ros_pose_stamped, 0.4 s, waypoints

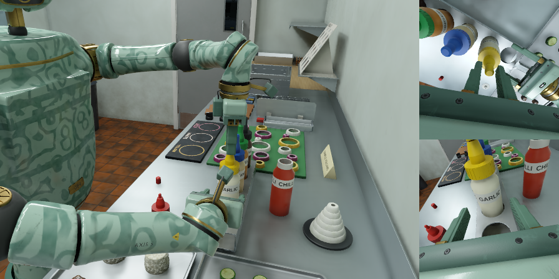R 551 -4 986, -1 95 -30, 100 0 -1, 72. L 551 53 1089, -1 -1 -100, 26 -97 0, 25. Base. Camera 666 -598 1387, -23 89 -39, 97 26 2
right_pose: {position: {x: 0.5512, y: -0.0039, z: 0.9856}, orientation: {x: -0.571, y: -0.571, z: -0.414, w: 0.420}}
right_gripper: {position: 0.0720}
left_pose: {position: {x: 0.5511, y: 0.0529, z: 1.0888}, orientation: {x: 0.992, y: 0.129, z: -0.004, w: 0.003}}
left_gripper: {position: 0.0254}
base: {forward: 0.0000, left: 0.0000, turn_left: 0.000}

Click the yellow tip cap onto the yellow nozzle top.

right_pose: {position: {x: 0.5510, y: -0.0039, z: 0.9856}, orientation: {x: -0.571, y: -0.571, z: -0.415, w: 0.420}}
left_pose: {position: {x: 0.5505, y: 0.0533, z: 1.1015}, orientation: {x: 0.992, y: 0.129, z: -0.003, w: 0.003}}
